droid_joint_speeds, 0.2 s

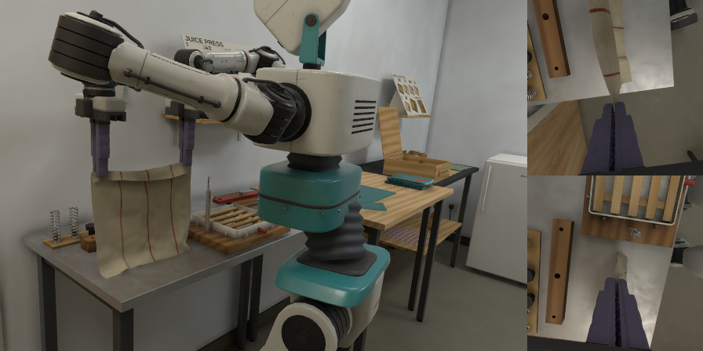R joints 113 3 -98 91 -67 84 4, 384 58 243, 0 1 -100, -98 17 0, 2. L joints 120 60 -110 108 -74 91 126, 428 297 242, 1 0 -100, -99 17 -1, 2. Torso joints 361. Base. Camera -313 898 450, 47 -86 -21, -87 -49 7

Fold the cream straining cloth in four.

[0.39, -0.03, 0.21, 0.18, 0.38, 0.12, 0.25, 0.99, 0.38, 0.26, 0.19, 0.30, 0.28, 0.44, 0.14, 1.00, -0.009, 0.000, 0.000, 0.00]
